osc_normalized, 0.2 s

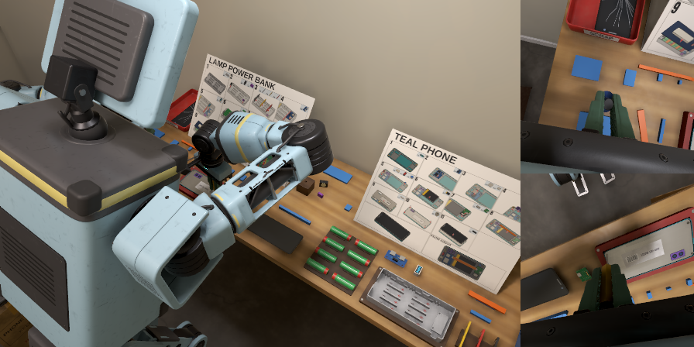R 364 -34 94, 0 1 -100, 16 99 1, 13. L 434 318 87, 43 0 -90, 0 -100 0, 10. Base. Camera -218 -632 1075, 54 40 -75, 59 -81 -1

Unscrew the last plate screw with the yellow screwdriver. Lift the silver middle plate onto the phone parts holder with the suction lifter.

[-0.003, -0.004, -0.001, 0.003, 0.004, -0.685, 1.00, 0.000, 0.000, 0.000, 0.000, 0.000, 0.000, 1.00, 0.000, 0.000, 0.000]
